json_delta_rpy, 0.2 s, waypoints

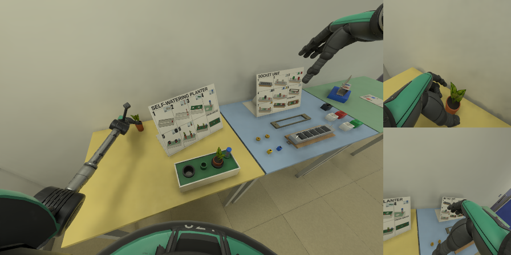R 475 -269 515, 29 17 -94, 93 -27 24, 96, tips 15 -12 123, 21 106 124, 4 106 125, -13 107 122, -28 104 102. L 623 414 103, 65 -23 -72, -33 -94 0, 53, tips 15 0 125, 15 -93 125, 6 -43 74, -10 -40 66, -22 -39 59. Base. Head 5 46. Camera 86 7 648, 68 6 -73, 9 -100 0

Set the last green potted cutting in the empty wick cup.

{"right": {"position": {"x": 0.5, "y": -0.1, "z": -0.2}, "thumb": {"thumb_x": -0.1, "thumb_y": 0.1, "thumb_z": 0.0}}, "left": {"position": {"x": 8.6, "y": -4.3, "z": -18.3}, "rotation": {"roll": 0.1, "pitch": 0.0, "yaw": 0.0}, "grip": 0.47, "thumb": {"thumb_x": 0.0, "thumb_y": -4.0, "thumb_z": 0.0}, "index": {"index_x": 0.0, "index_y": 5.0, "index_z": 0.0}, "middle": {"middle_x": 0.0, "middle_y": 0.0, "middle_z": 0.1}, "ring": {"ring_x": 0.0, "ring_y": -0.1, "ring_z": -0.7}, "little": {"little_x": 0.2, "little_y": 0.1, "little_z": -0.6}}}
